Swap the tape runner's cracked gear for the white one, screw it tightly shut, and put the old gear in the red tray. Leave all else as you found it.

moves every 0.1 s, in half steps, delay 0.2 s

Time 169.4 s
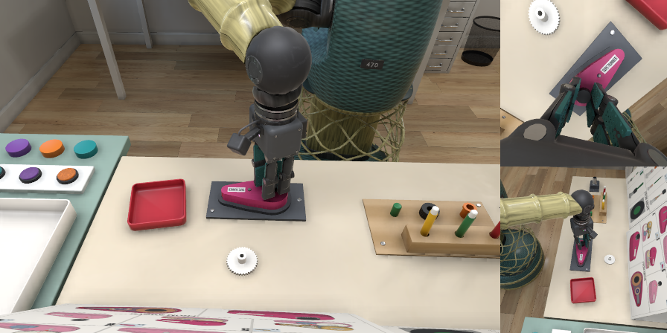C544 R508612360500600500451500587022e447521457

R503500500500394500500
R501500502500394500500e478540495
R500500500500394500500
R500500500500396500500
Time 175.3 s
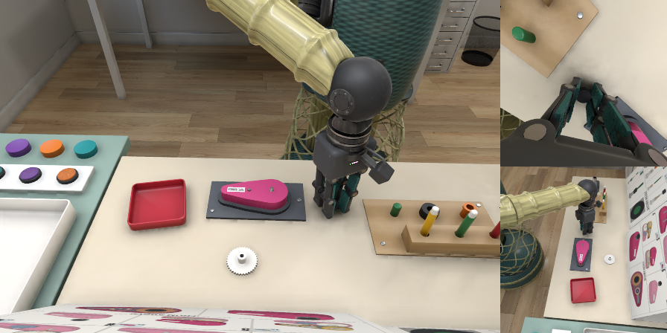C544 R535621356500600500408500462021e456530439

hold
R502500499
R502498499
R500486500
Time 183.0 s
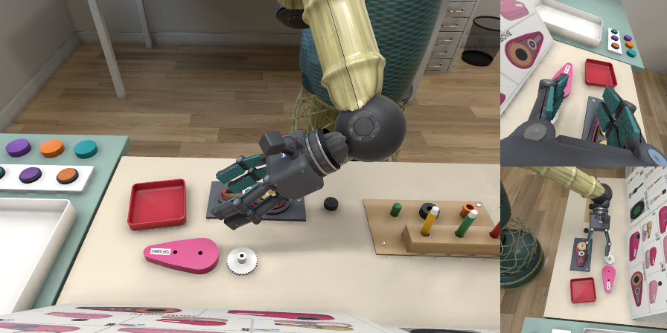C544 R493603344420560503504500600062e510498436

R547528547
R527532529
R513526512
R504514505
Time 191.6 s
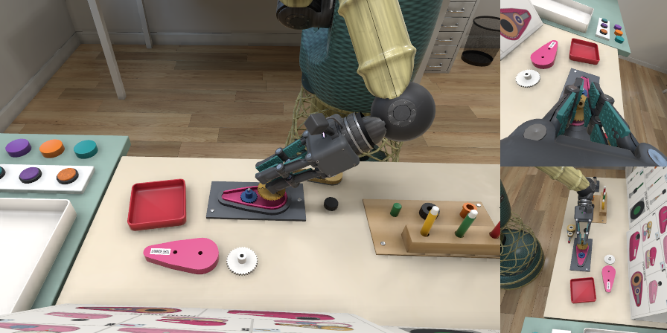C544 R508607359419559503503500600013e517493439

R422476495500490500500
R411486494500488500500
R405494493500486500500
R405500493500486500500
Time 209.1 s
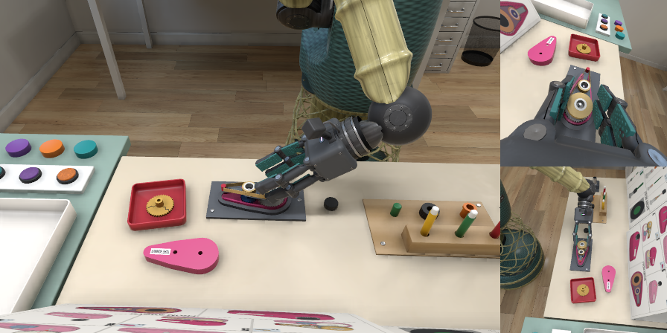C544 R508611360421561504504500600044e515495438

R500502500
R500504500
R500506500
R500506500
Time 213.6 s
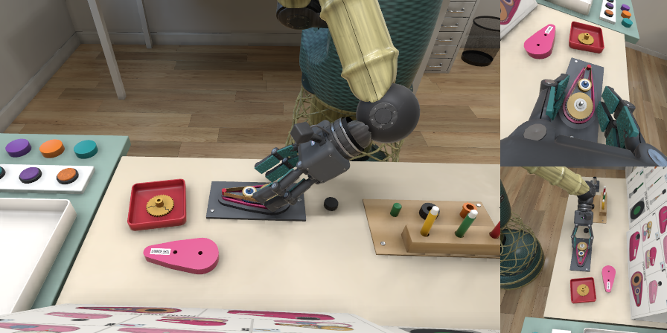C544 R507614360427569504505500600060e509496438

R500470500
R497466497500500500518
R483464480501500502500
R465466462501500504500
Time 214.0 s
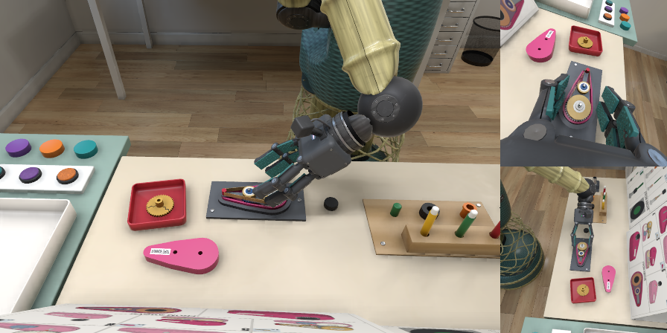C544 R507610360427568504505500600060e508494440

R446476446500500506500
R435488435500500506500
R432498429501500507500
R432506429499498508500
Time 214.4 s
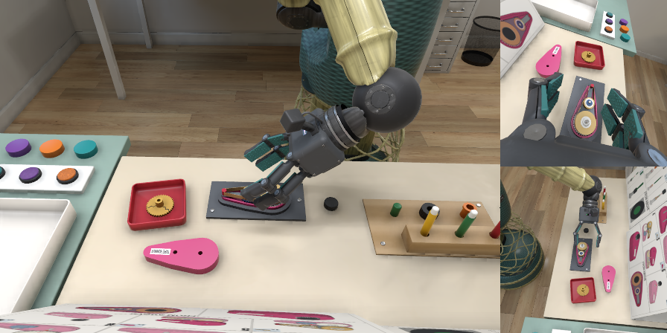C544 R500603352426567504505500600078e507495440

R433516431499498508500
R437524435499498508500
R452536449
R471540469498498504500
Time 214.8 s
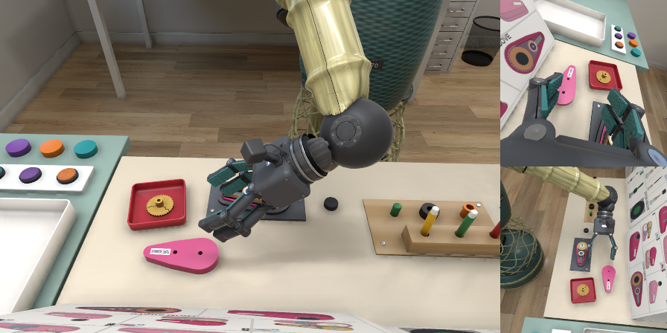C544 R485604337423563505505499600078e504503432

R487532488498498504500
R496520495
R502510499
hold
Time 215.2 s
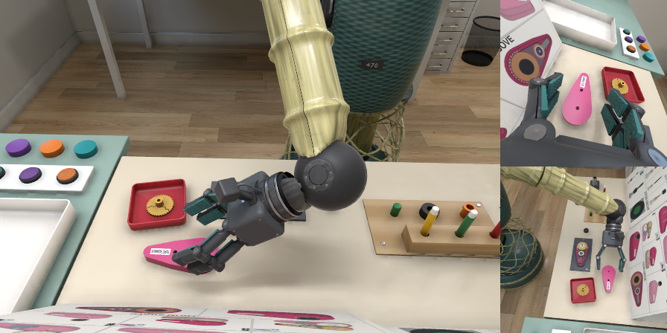C544 R477612329421561504505500600078e503511425

hold
hold
R501516502
R501530502
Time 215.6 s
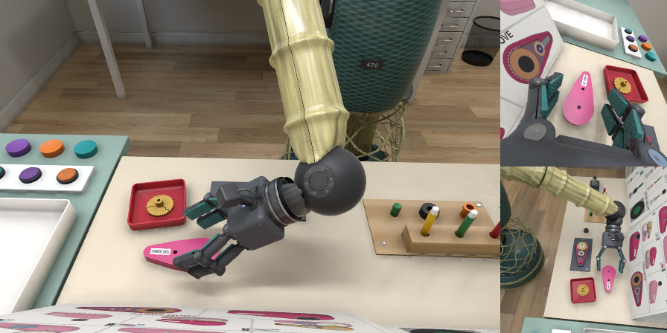C544 R477613329420560504504500600078e504512425

R500528500500500500497
R500514500
hold
hold
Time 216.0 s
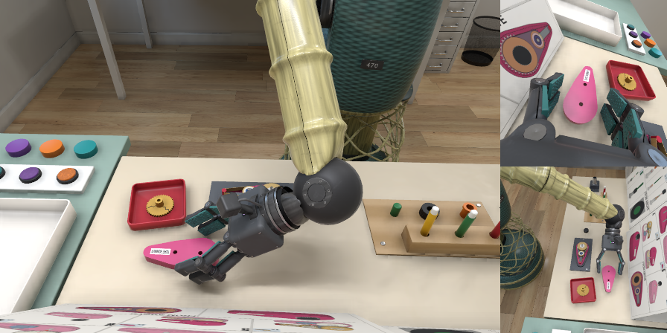C544 R477618329420560504505500600075e504514423

R500500500500500500460
R500498500500500500460
R500498500500500500460
R500500500500500500490
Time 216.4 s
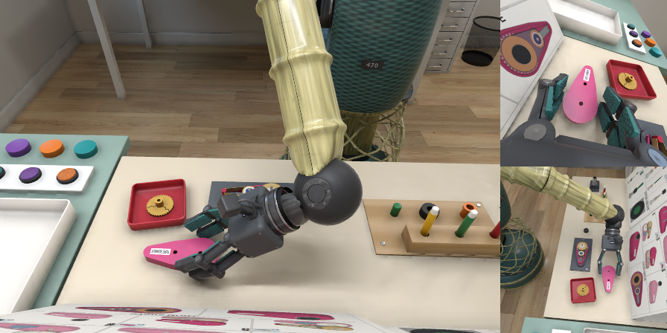C544 R477618329420560504505500600058e504514423

R501500502500500500490
R501498502500500500490
hold
hold
hold
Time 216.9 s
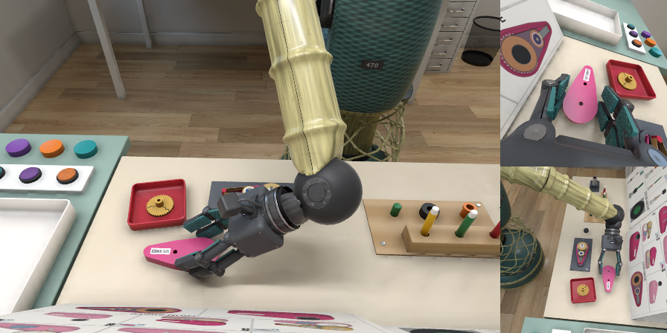C544 R477618329420561504505500600058e503514423

hold
R500500500
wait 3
R502490499
R503476500
R511458509
R521446522
R540446542
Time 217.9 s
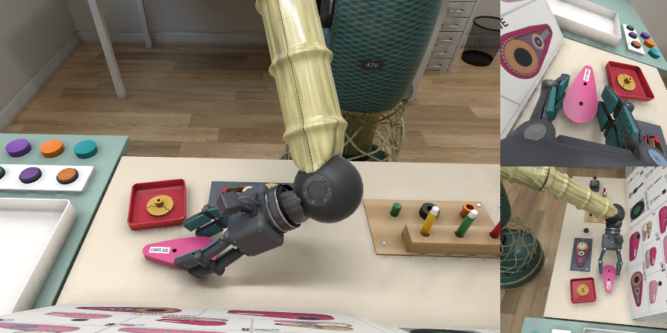C544 R477616329420560504505500600058e504513424

R557454559
R568466568
R572478573
R573492574
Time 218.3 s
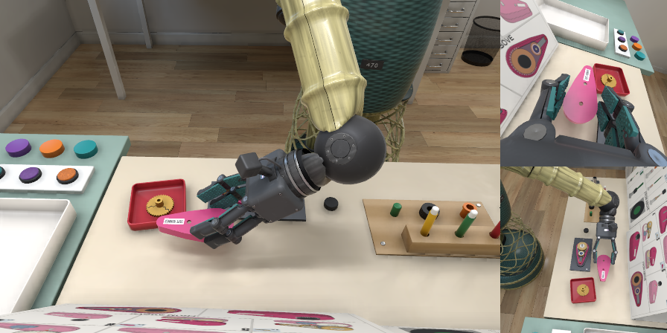C544 R485605338420560503504501600058e506503432

R571502571
R560516562
R546528548
R528534526
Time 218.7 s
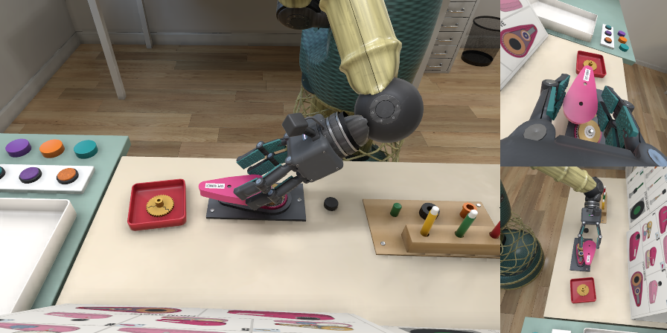C544 R501603353420560503504501600058e512494439

R511528509
R501520502
R500512500
hold
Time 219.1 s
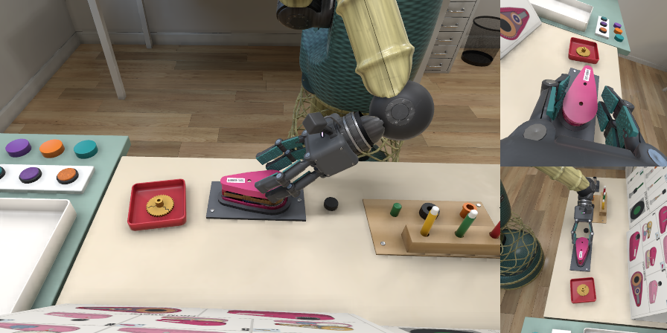C544 R507609359420560503504500600058e516494439

hold
hold
R500502500
R500504500500498500500
R500506500
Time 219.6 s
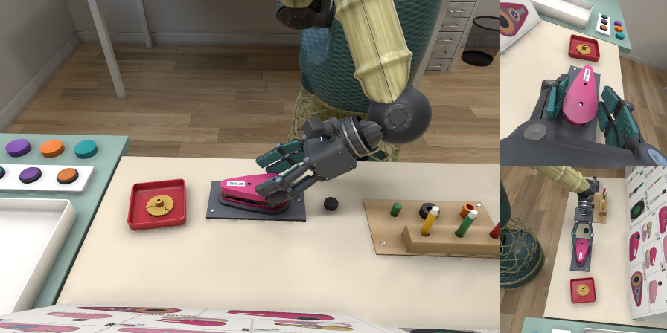C544 R507610359420561504504500600058e516495438

R500506500
R502508499
R502508499
R501506502
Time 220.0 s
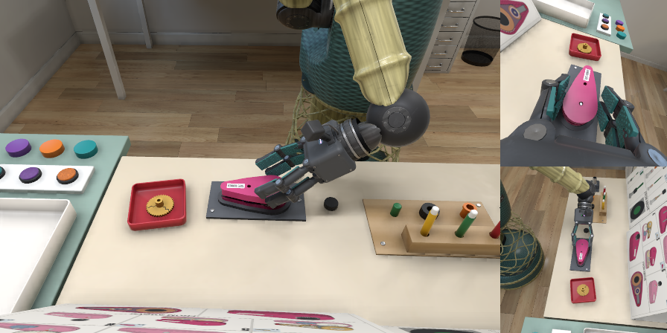C544 R507612359420561503504500600058e516495437

R501506502
R500504500
R500504500
hold
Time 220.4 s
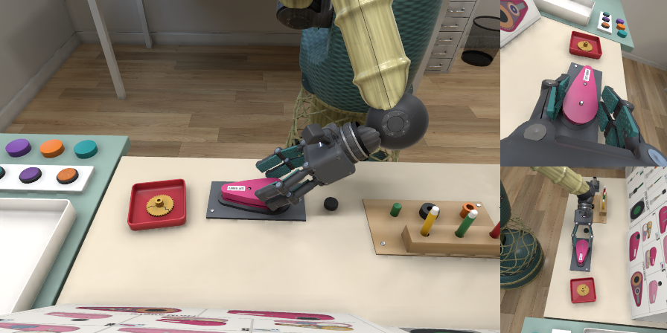C544 R507613359420561503504500600058e516496436

hold
hold
R500500500500500500518
hold
hold
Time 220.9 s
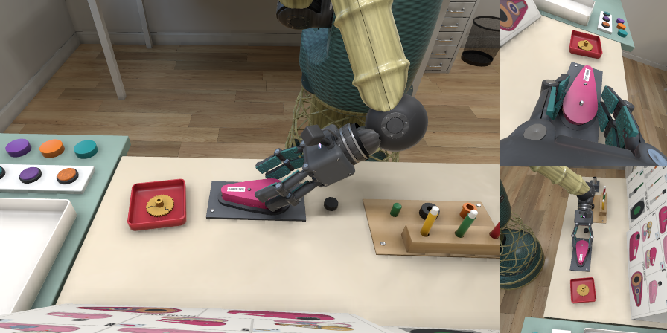C544 R507614359420561503504500600058e516496436

hold
R500494500
R500484500
R503474500
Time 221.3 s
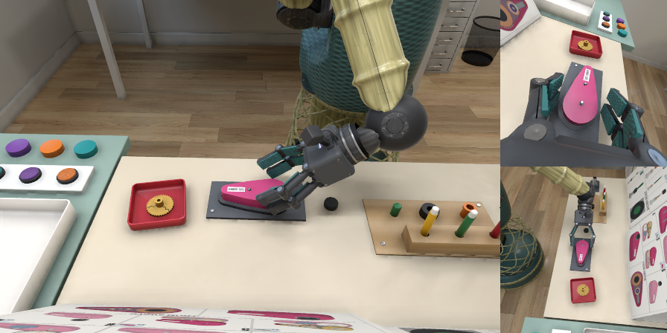C544 R507614359420561503504500600076e516496436

R503468500
R504470499507494496476
R509476498523482491500
R517484499540466482500
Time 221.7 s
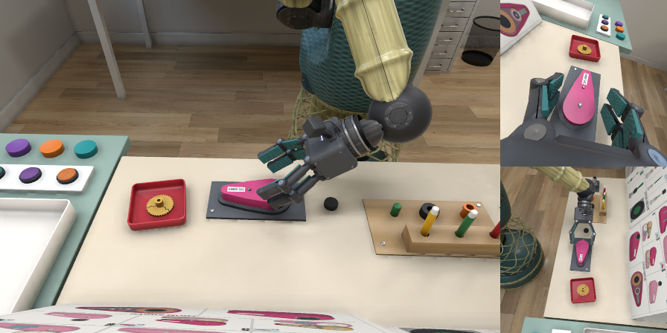C544 R508609359420561503504500600076e516494439

R526490497555450475500
R531494497561438470500
R536498496561430467500
R540502495558426467500
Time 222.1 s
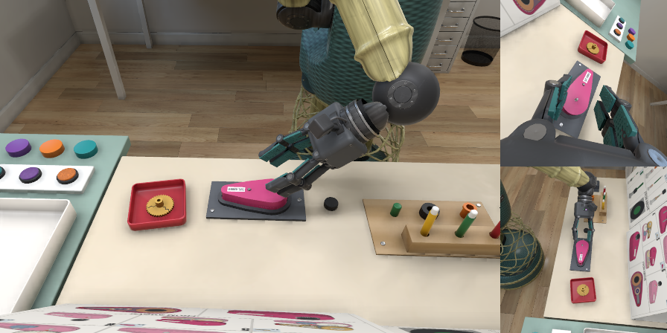C544 R511605359428569502478474594052e506494442

R540504495554424468500
R540506495548422467500
R541508496544420468500
R540510495538416468500
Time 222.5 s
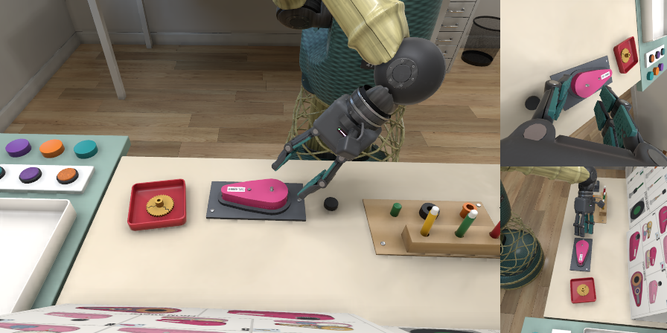C544 R520605358446584502428452550052e488501442

R540514495534412469500
R536518496528412468500
R534522497525410468500
R528524500520408468500
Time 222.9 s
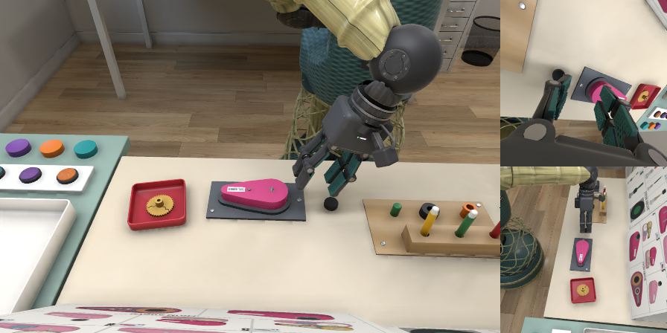C544 R528607357466594501407467482052e474511441

R520524499514408467500
R513522500508418472500
R508520501505436478500
R506518500501460486500
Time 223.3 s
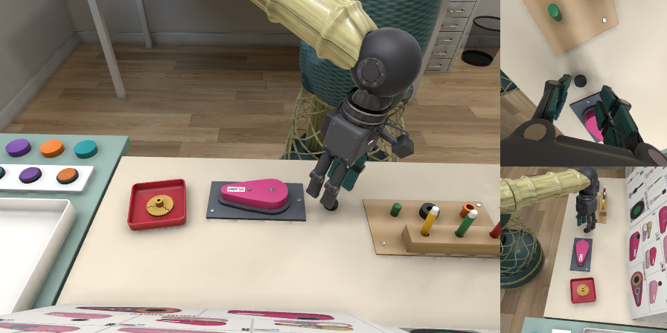C544 R534612356489599500437493423052e459525440

R503516500499484493500
R503512500500496497500
R500506500
R500502500
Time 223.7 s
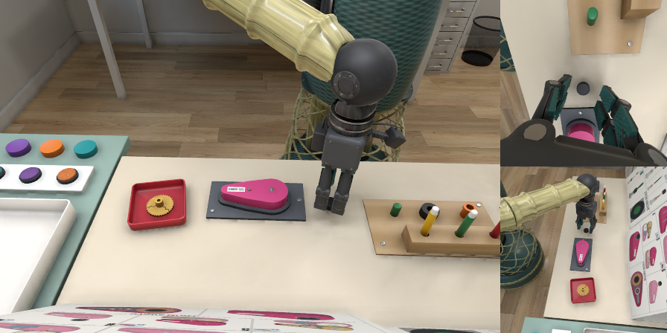C544 R535616356500600500465500406052e453534440

hold
hold
hold
R501514502500500500488
R501528502
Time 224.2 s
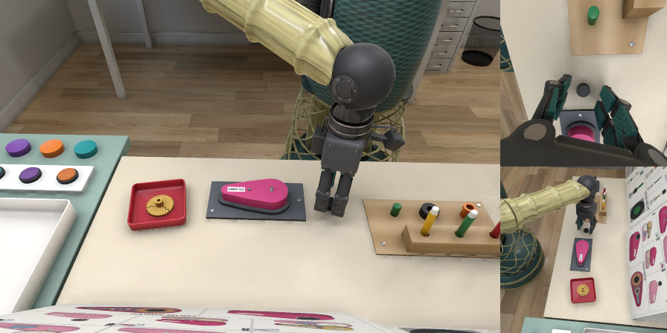C544 R535617356500600500465500406052e452534440

R500526500
R500512500
hold
hold
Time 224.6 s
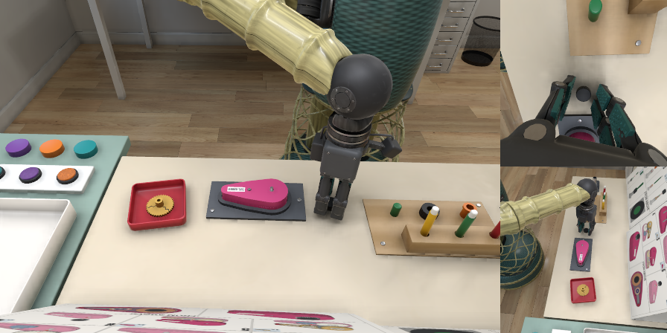C544 R535621356500600500465500406040e452536439

R500500500500502500460
hold
hold
hold
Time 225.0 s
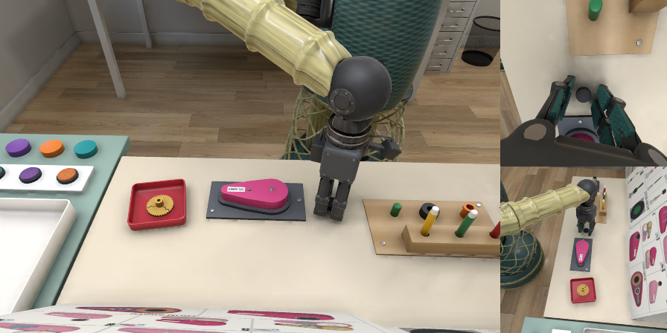C544 R535621356500600500464500407040e452536439

hold
hold
R502490499
R500480500500496500500
R498474501500478500500
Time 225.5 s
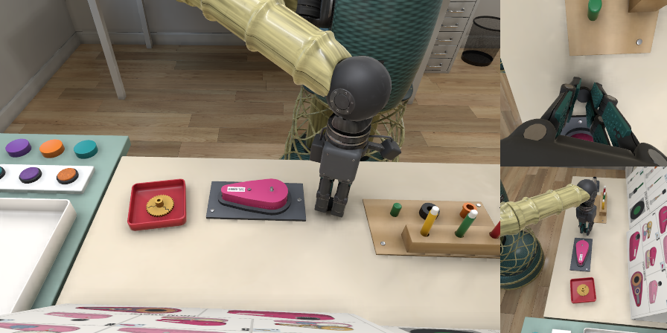C544 R535621356500600500464500407021e452536439

R496470501500456500500
R487466500500430500500
R476462502500410500500
R467464504500402500500
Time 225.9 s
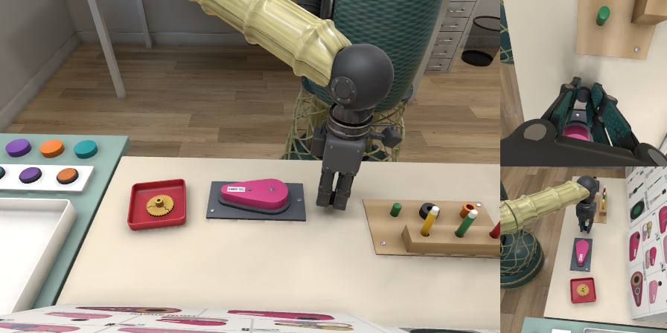C544 R535616356500600500480500402021e451535440

R460468505500402500500
R454476505500404500500
R451480504500402500500e463534521
R450484506498402501500
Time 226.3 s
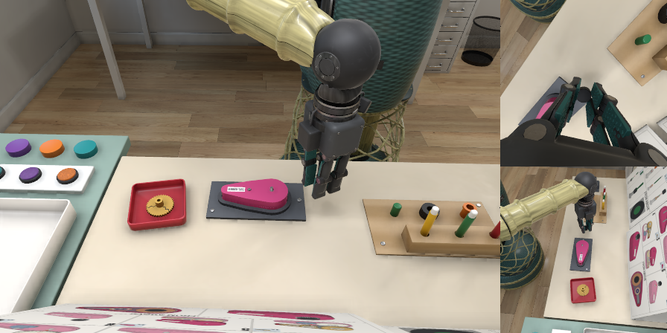C544 R528608357500600500549500413021e445540444

R450490506498404501500
R453494506501404502500
R455498506501404502500
R463506505500414500500
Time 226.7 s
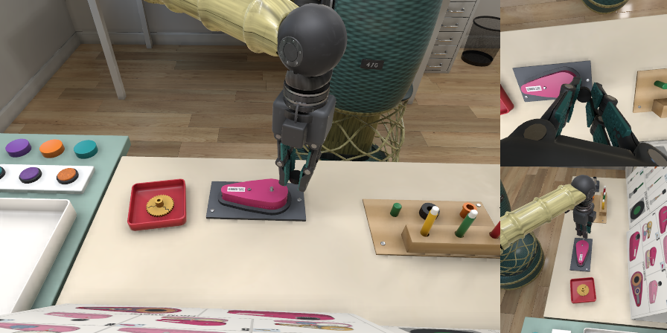C544 R517605358500600499594499467021e437546449

R474510503500434500500
R486514502498458501500
R496516501
R500512500
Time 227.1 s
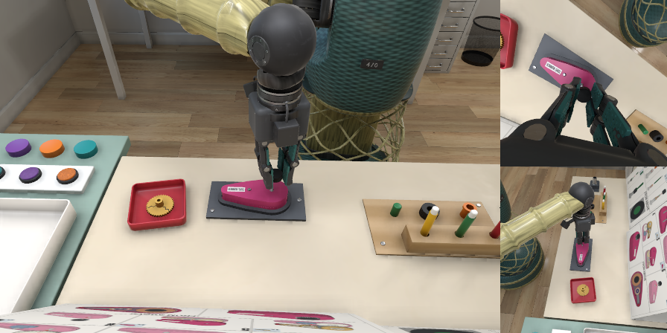C544 R508606359501600500596499529021e433552453

R500508500500500500500
hold
R501502502
hold
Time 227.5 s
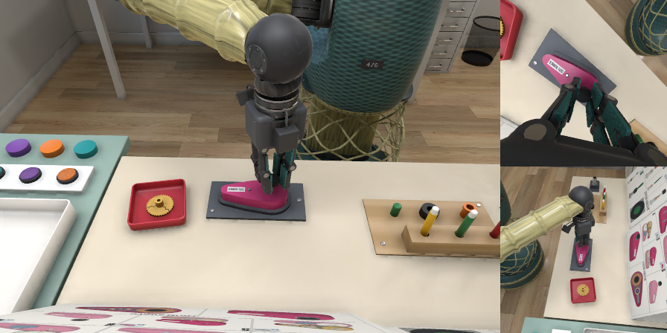C544 R508609359500600500593500536021e432553453

hold
hold
R500506500
R500512500
R501512502
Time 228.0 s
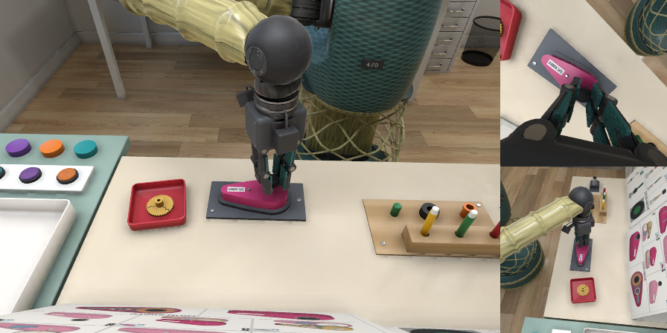C544 R508609360500600500593500536021e432553453

R501506502
R501504502
R502504499
R502504499
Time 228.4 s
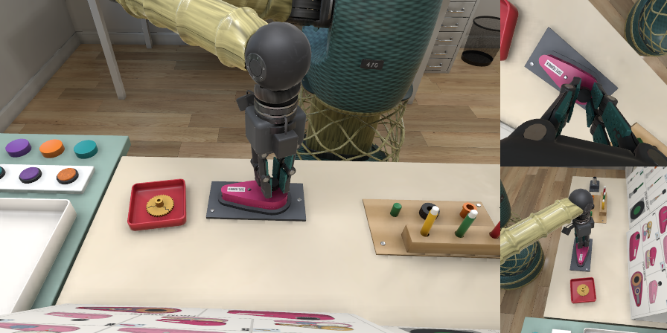C544 R508611360500600500593500536021e431554453

R500504500
hold
hold
R501502502502544499500
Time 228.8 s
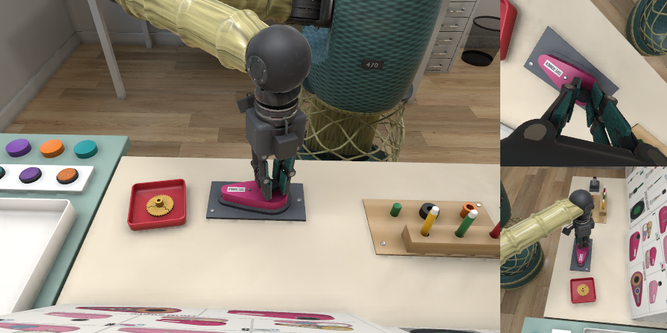C544 R508612360500600500593501536021e432554453

R501502502502588499500e501494502
R500502500500604500500
R500502500500606500500
R500502500502608499500
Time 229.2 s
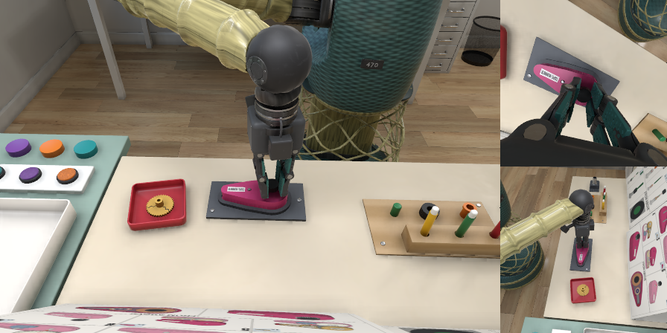C544 R508612360500600500600500505021e432553453

R500502500500606500500
R500502500500606500500
R500502500500606500500
R500504500500606500500
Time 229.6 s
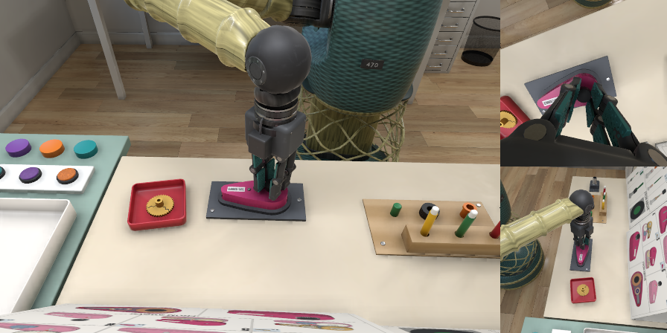C544 R508612360500600500573500432021e433549453

R501504502500604500500e505484503
R500504500500604500500
R500504500500606500500
R500504500500606500500
